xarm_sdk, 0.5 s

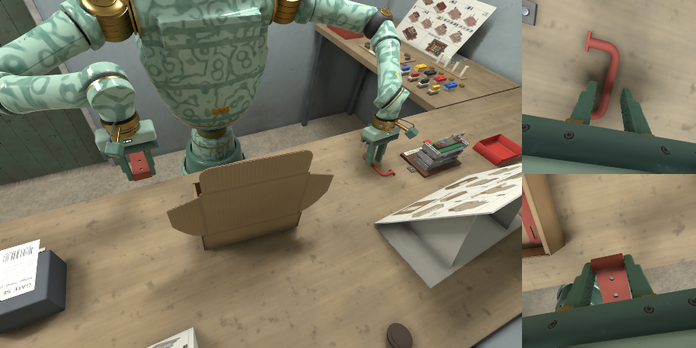R 388 -270 143, 9 0 -100, 0 -100 0, 40. L 479 412 28, 21 -1 -98, 5 -100 2, 33. Base. Camera 880 -206 624, -59 31 -74, 40 91 6
right.set_servo_cartesian([388.2, -269.8, 143.4, 179.8, -4.9, 0.1])
right.set_gripper_position(308)
left.set_servo_cartesian([478.6, 412.0, 27.7, 178.9, -12.0, 3.3])
left.set_gripper_position(256)
base.move(0.0, 0.0, 0.0)

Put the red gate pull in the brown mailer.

right.set_servo_cartesian([387.6, -269.8, 143.9, 179.9, -4.9, 0.2])
right.set_gripper_position(228)
left.set_servo_cartesian([480.5, 413.0, 16.1, 179.3, -12.4, 3.2])
left.set_gripper_position(1)
base.move(-0.1, -0.1, 0.0)
